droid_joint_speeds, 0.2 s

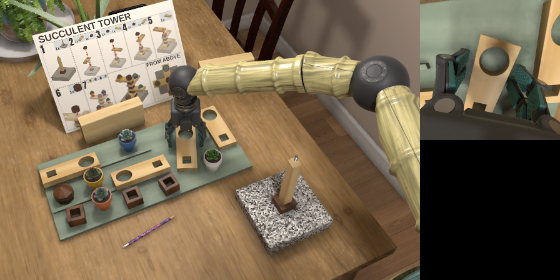R joints 101 18 56 70 112 65 66, 915 -68 32, 2 1 -100, -37 -93 -1, 76. Torso joints 582. Camera 94 272 1123, 56 -29 -78, -43 -90 2

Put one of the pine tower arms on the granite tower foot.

[0.00, 0.00, 0.00, -0.01, 0.00, 0.00, -0.01, 0.68, 0.000]
